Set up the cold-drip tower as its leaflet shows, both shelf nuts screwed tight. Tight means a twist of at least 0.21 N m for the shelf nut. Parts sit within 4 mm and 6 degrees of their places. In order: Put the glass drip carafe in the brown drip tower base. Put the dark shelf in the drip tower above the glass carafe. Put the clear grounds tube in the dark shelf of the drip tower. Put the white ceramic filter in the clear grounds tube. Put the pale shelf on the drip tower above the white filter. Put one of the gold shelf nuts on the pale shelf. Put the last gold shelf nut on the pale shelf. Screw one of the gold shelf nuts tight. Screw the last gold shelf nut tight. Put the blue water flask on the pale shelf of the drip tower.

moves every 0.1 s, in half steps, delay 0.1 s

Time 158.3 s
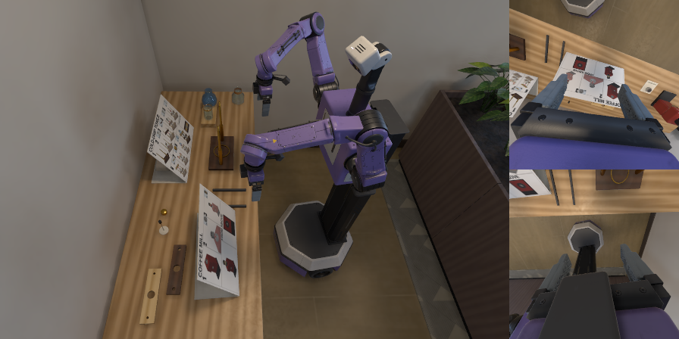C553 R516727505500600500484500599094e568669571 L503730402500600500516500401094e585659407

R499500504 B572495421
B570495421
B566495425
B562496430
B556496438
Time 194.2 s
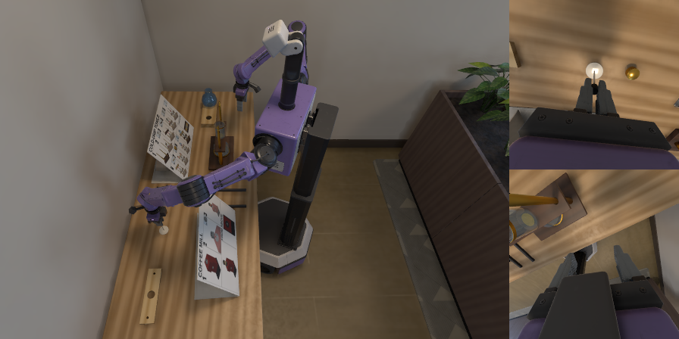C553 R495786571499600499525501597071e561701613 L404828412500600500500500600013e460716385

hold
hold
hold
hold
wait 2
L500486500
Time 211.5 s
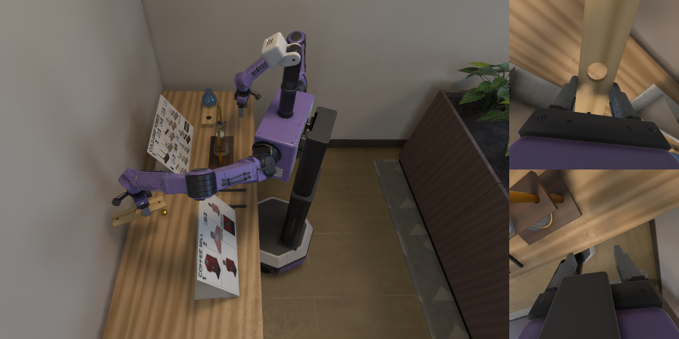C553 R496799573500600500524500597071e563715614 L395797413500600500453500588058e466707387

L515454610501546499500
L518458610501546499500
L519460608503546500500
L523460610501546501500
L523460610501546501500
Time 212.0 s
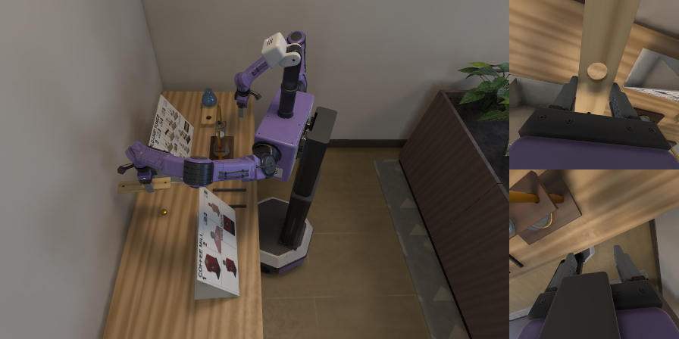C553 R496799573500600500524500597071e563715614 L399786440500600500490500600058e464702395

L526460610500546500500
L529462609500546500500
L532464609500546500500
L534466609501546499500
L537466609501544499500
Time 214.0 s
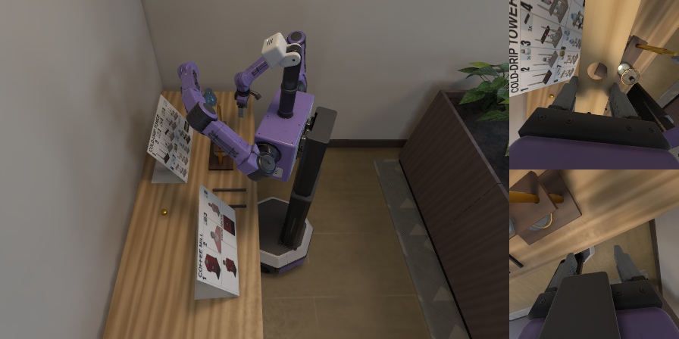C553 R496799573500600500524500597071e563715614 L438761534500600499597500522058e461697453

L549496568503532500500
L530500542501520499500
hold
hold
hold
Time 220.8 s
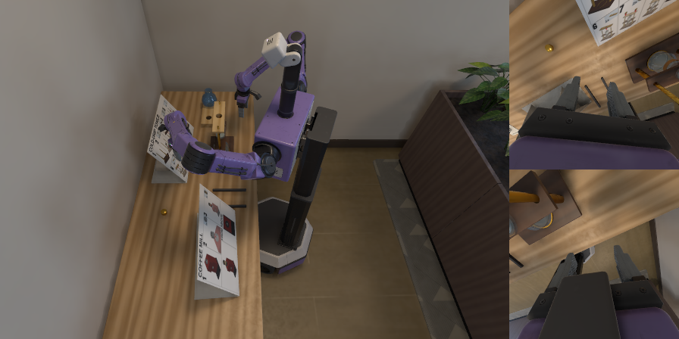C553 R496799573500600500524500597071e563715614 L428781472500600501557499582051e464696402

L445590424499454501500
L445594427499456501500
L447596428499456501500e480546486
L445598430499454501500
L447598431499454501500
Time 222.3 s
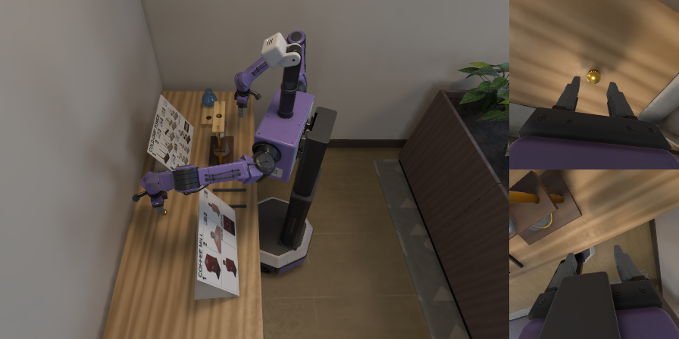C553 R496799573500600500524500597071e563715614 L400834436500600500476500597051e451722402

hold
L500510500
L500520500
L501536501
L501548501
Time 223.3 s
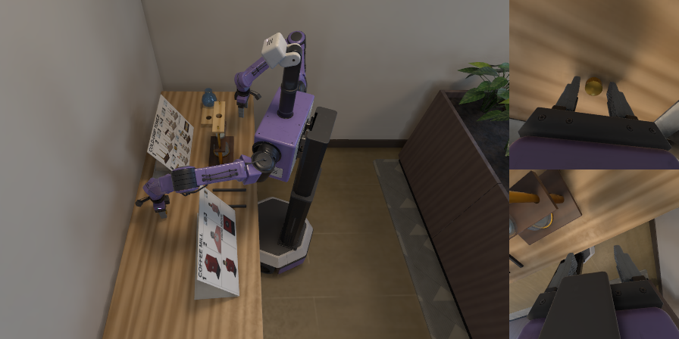C553 R496799573500600500524500597071e563715614 L400846436500600500477500597051e448729405

L500506500
L500504500
hold
hold
L501500501500500500468
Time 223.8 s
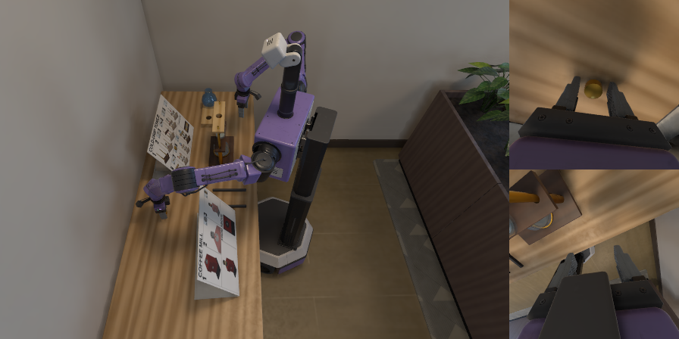C553 R496799573500600500524500597071e563715614 L400848436500600500476500597051e448730406

hold
hold
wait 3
R492496506500504500500 L501486499
R479488513500510500500 L500472500e507488484
R458476530500518500500 L499448501500496500500e511472480
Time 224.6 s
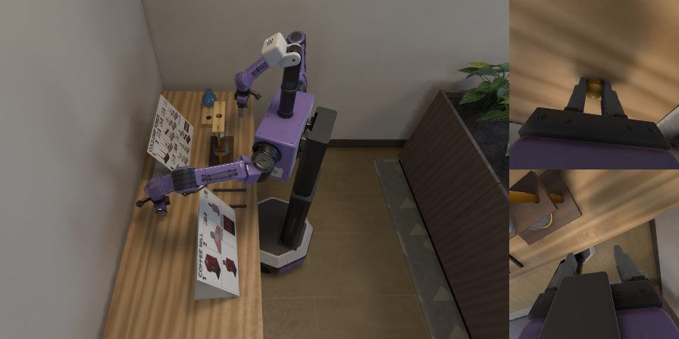C553 R496799573500600500525500597071e563715614 L400847436500600500476500597029e448730406

R439464541499526501500 L499428507500492500500
R421450552499532501500 L499410518500478500500
R415440555500536500500e454456479 L499400530500466500500
R418434552500536500500e454458476 L500394535499458499500
R428436542500534500500e461464477 L502390535500456497500
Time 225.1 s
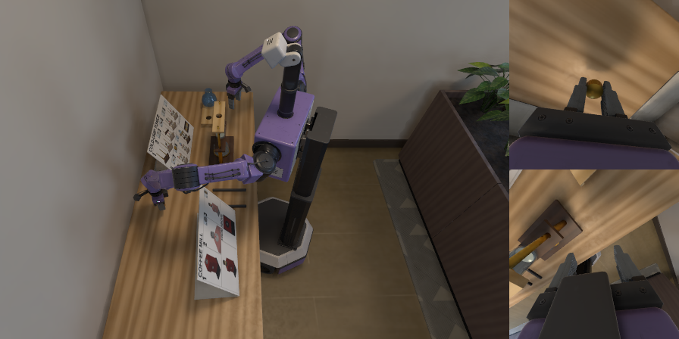C553 R482790582500600500543500590071e556707611 L400831439499600500466499594029e451720403

R447446527499526501500 L505390535500454497500
R467460515500518503500 L505388535501454499500
R485478508 L508388532499454499500
L508388532499454499500
R500498500500500500500 L509390531499454499500
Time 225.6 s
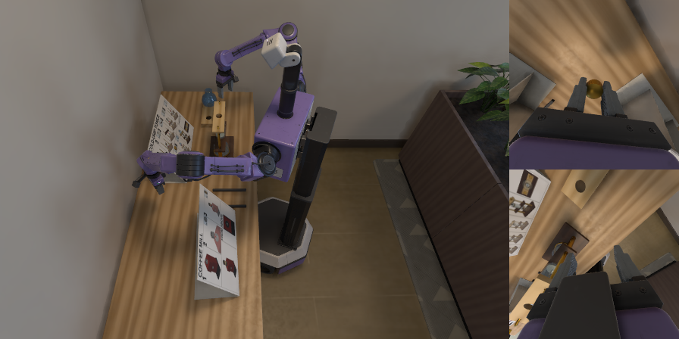C553 R471779588500600500559500580071e550701607 L401807446499600500436499577029e457704405

R500500500 L508390532500454500500
L509388531500454500500
L511388529500454500500
L511388529500454497500
L511388529500454497500e538454524
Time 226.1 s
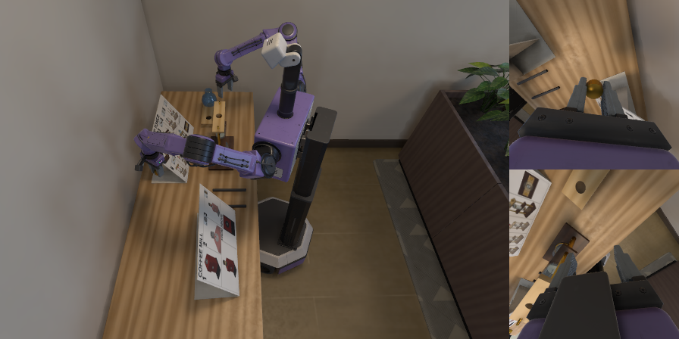C553 R471779588500600500560500580071e549700607 L403782453499600500413499550029e465690410

L511388529501454499500e538458524
L512388528500454500500e539458526
L514392526500456500500
L512398525500458500500
L509420520500468500500
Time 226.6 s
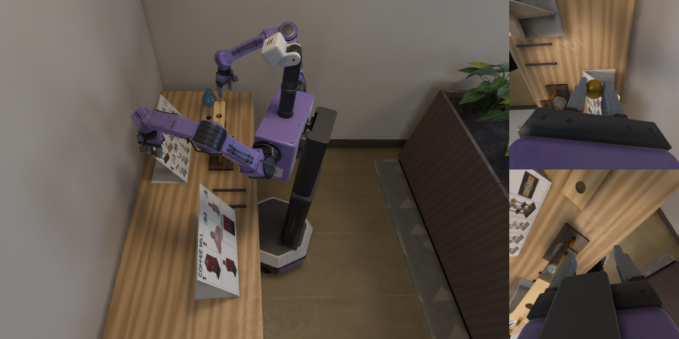C553 R471779588500600500560500580071e549700607 L405758459500600500401500517029e474681415

L506444514500478500500
L502472507499488499500
hold
L500498500
hold
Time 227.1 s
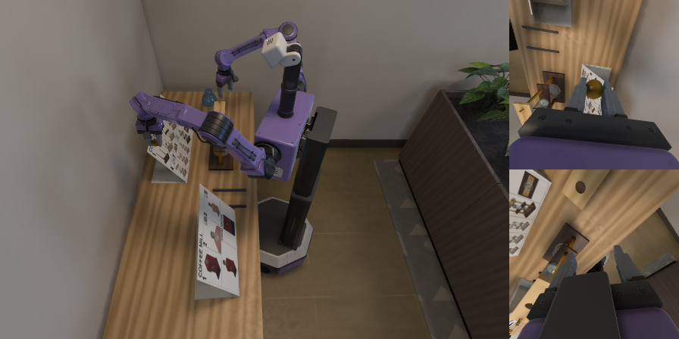C553 R471779589500600500559500580071e549700607 L407746462500600500400500500029e478677420

hold
hold
B494500494
B484500483
B472501470
R511496500 L510492501 B462501458
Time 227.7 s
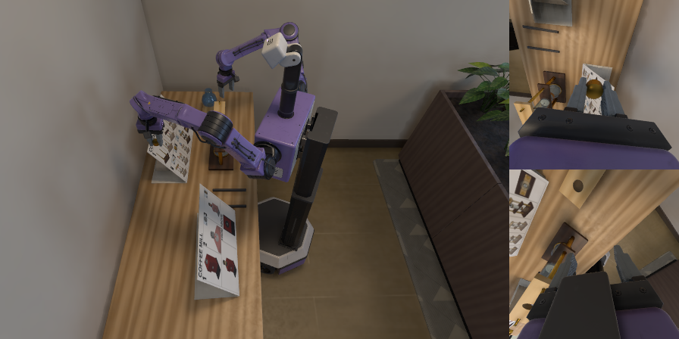C553 R473779589500600500560500580071e554700606 L407747463500600500400500501029e479677420

L511492502 B452502448
R508498500 B444503440
B438504433
B434504430
L503498497 B431505428
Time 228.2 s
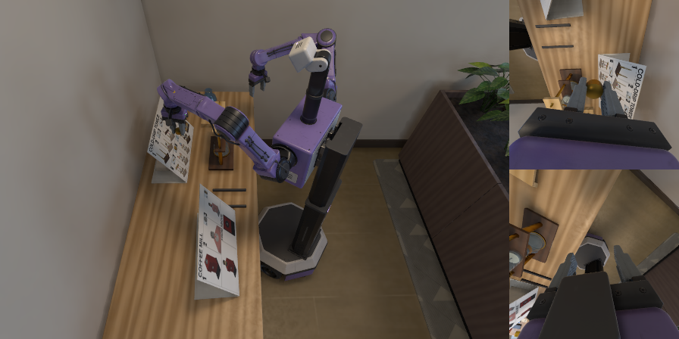C553 R521779592500600500575500566071e602700593 L431746482500600499402500521029e492677425

R503498497 B430505427
L501498499 B432505429
B437504434
B443503441
R494500500 L494504500501500499500 B450503449
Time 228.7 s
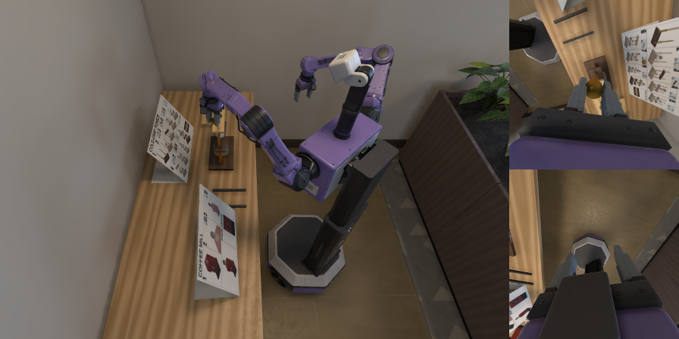C553 R583779580499600500590501544071e661700560 L468746497499600500411500546029e511677427

B459502457
R496500502 L496502499 B470501468
R494502503 B482501482
B493501492
R490502505 L492504503 B505501494
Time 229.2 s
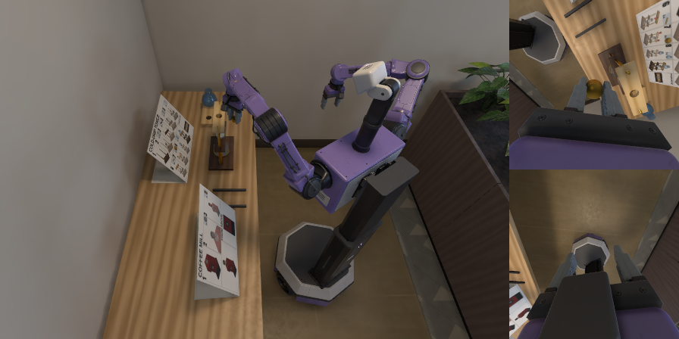C553 R613779567499600500595501532071e688700537 L488746500500600500418500557029e521677425

B517500489
B528500479
R500504506 B537499471
R503504506 L500500508 B546499464
B554498459
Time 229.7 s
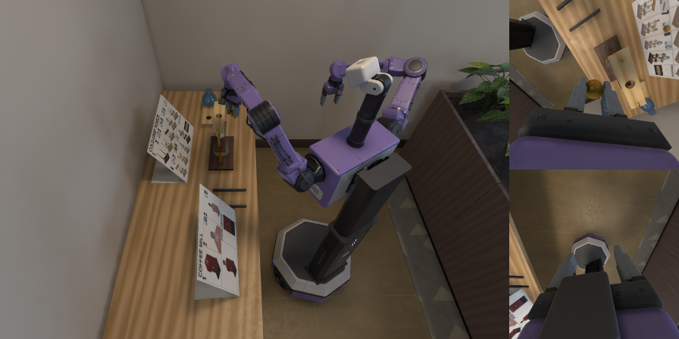C553 R613779575500600500596500527071e687700542 L485746514500600500421500561029e515677437

L500500506 B561498456
B566497453
B569497452
B570497451
B570497452
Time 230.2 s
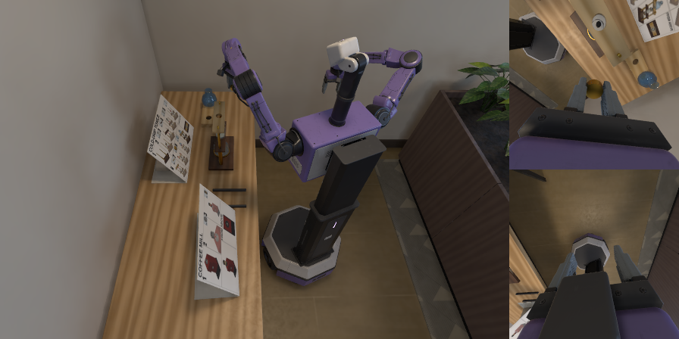C553 R620779601500600500599500512071e687700557 L484746562500600500432500573029e501677481

B568497452
B564497455
B558497459
B550498465
B542498473
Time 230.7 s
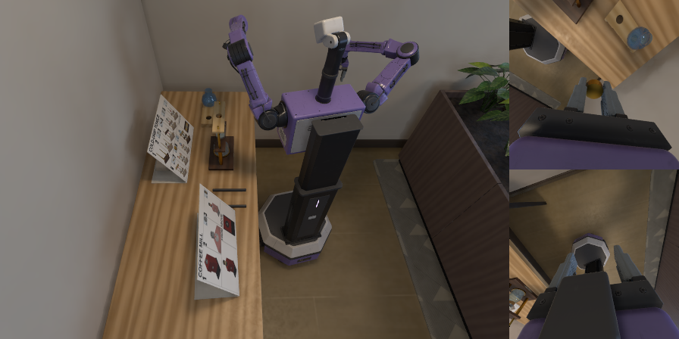C553 R629779627500600500600500496071e690700573 L489747608500600500443500582029e494677530

B532499479
L498498493 B522499486
R498498496 L498498493 B511499494
B504499501
B502499508
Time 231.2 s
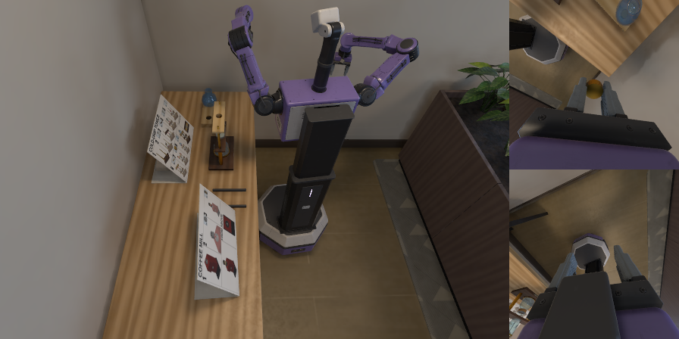C553 R637780641500600500599500488071e691700581 L495747634500600500451500587029e493677551

B503499515
B505499522
L497502503 B507500529
R497500503 B509500535
B511500542
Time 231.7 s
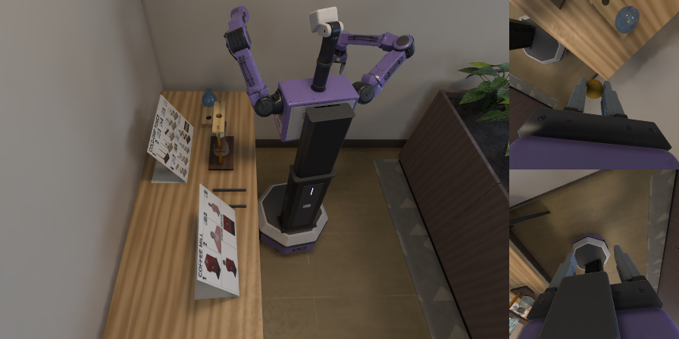C553 R631779644500600500600500492071e687700589 L490746631500600500447500585029e491677548

L497498497 B513500547
B514500554
R497500500 L497500500 B515500559
R497500500 B517500565
B519501570
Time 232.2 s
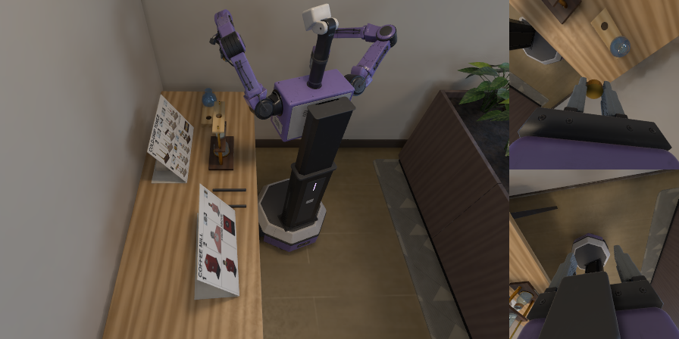C553 R604779657500600500599500511071e671700612 L468746618500600500432500573029e485677537

B520501575
L499500499 B520501579
B521501582
L500498497 B522501586
R499498499 B523502588
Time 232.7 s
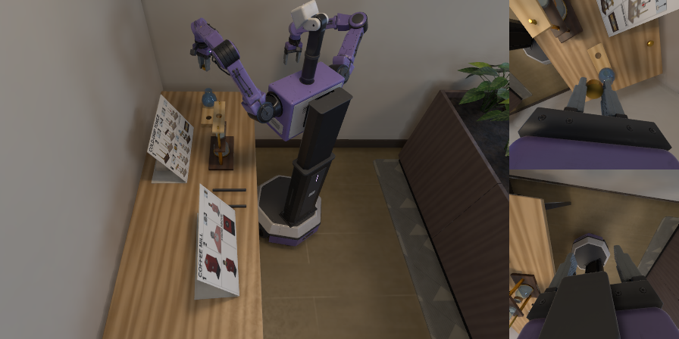C553 R563779667500600500593500536071e639700641 L442746594500600500415500553029e479677520

B524502591
B524502592
B524502592
B524502593
B524502592
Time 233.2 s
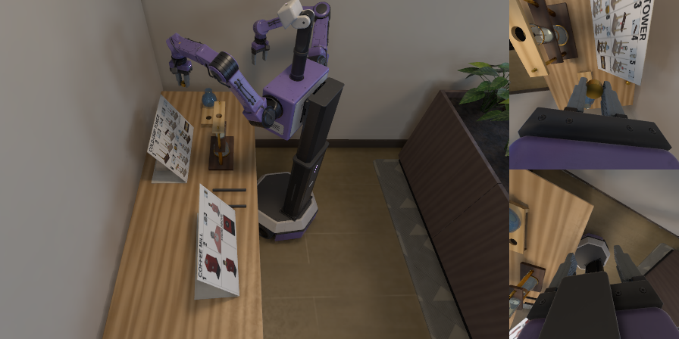C553 R513779665500600500577500563071e594700663 L420746558500600500403500524029e479677499

B524502591
B524502589
B523502587
B522502584
B521502580
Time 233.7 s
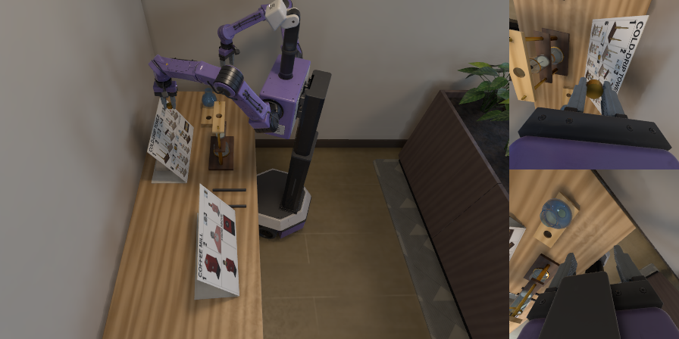C553 R466779647500600500554500584071e543700670 L412746516500600500400500493029e486677478

B521502576
R503500500 B520502572
B518502568
B516501562
B515501556
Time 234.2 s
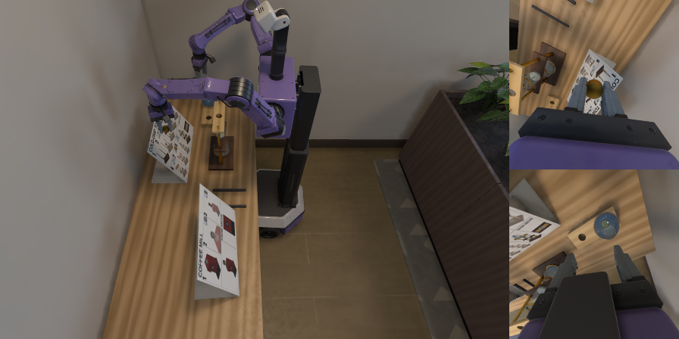C553 R434779623500600500531500595071e500700664 L414746482500600500405500468029e496677463

B514501550
B513501545
R500500503 L499500501 B511501538
B509501532
L500498503 B507501526
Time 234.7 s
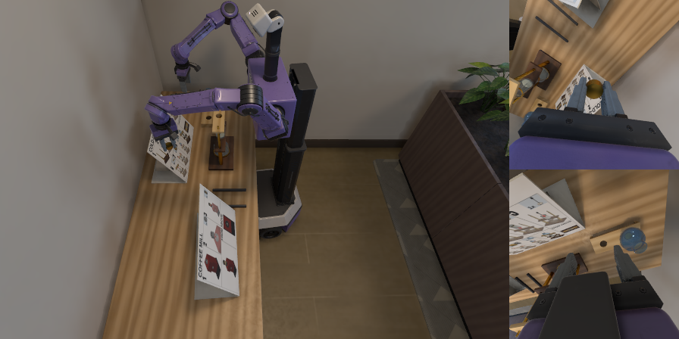C553 R414779598500600500511500599071e473700653 L422746456500600500413500450029e505677455

B505501519
B503501512
R503500503 L500498503
hold
hold
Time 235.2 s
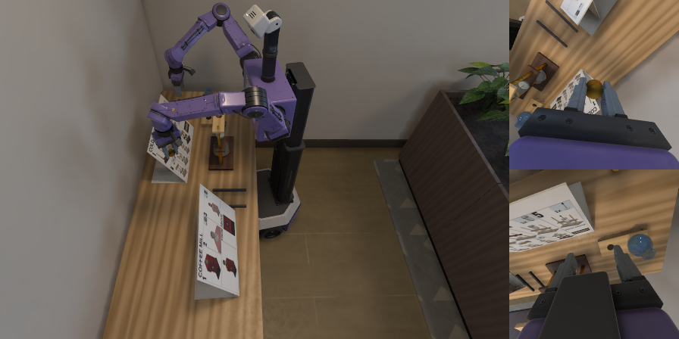C553 R409779589500600500505500600071e464700648 L425746449500600500417500445029e508677453

hold
hold
hold
R495510506500496500479 B500500500
R485522513500490500500
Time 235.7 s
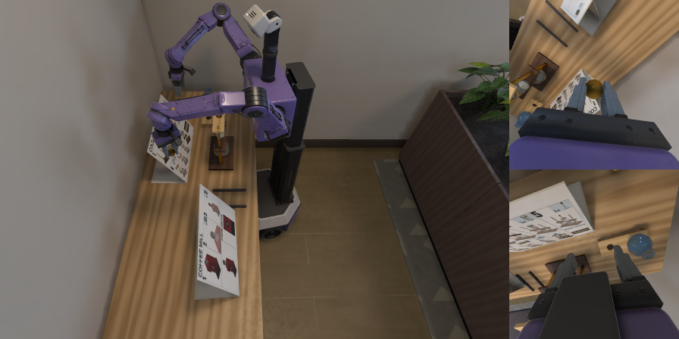C553 R409779590500600500505500600071e464700649 L425746449500600500417500445029e508677453

R468544528500480500500
R453564538500470500500
R441582549500462500500
R434592553500456500500e463562504
R430596555499454501500
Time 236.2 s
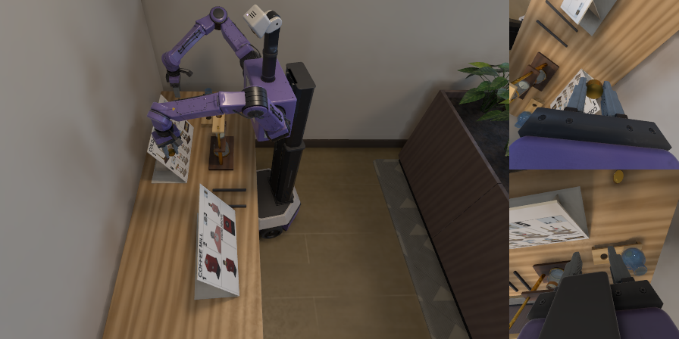C553 R403788595500600500492500600050e460706649 L425746449500600500417500445029e508677453

R427598555500454503500
R425598553500454503500
R425598550500454503500
R424600549500454503500
R424598546500454503500
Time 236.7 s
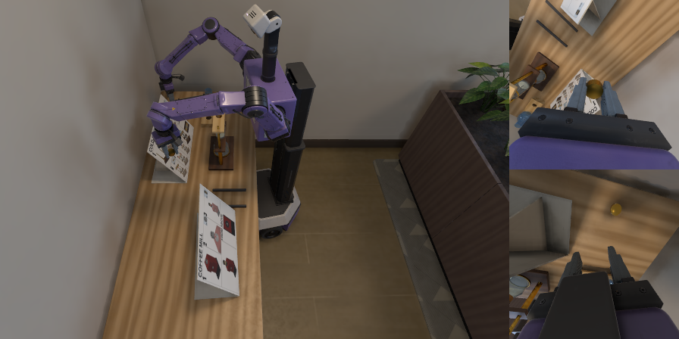C553 R386811608501600500455501589050e450719646 L425746449500600500417500445029e508677453

R426594543500456503500
R435584537500460503500
R449564528500470503500
R464542518500480503500
R480520509500490503500
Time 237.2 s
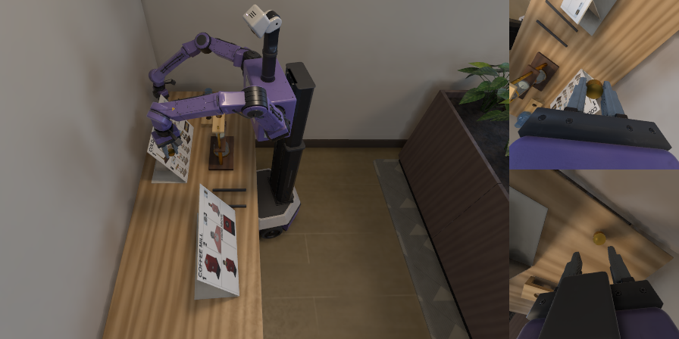C553 R371831617501600500429501570050e441735636 L425746449500600500417500445029e508677453

R493508502
hold
hold
hold
R499508501
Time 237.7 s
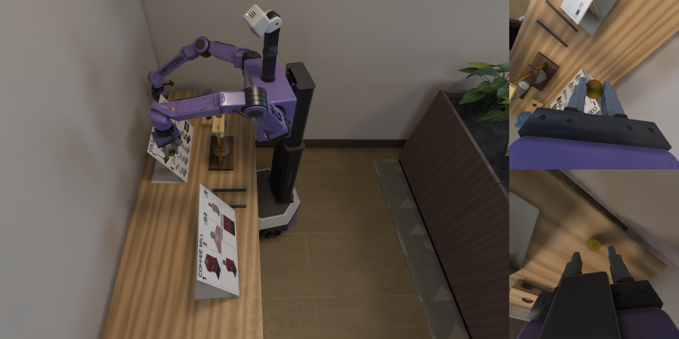C553 R368834618500600500426500567050e440738634 L425746449500600500417500445029e508677453

R497520500e498522496
R499536499
R499548499
R499552499
R499550499
